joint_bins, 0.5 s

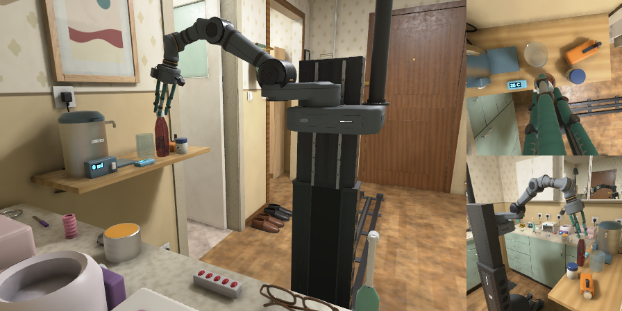R joints 49 46 48 54 -15 70 -62, 134 -684 296, 4 -32 -95, -81 -56 16, 36. Torso joints 914. Camera 1109 259 378, -84 -49 -22, -50 87 -2

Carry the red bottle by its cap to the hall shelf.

128 128 129 128 128 126 129 40 128
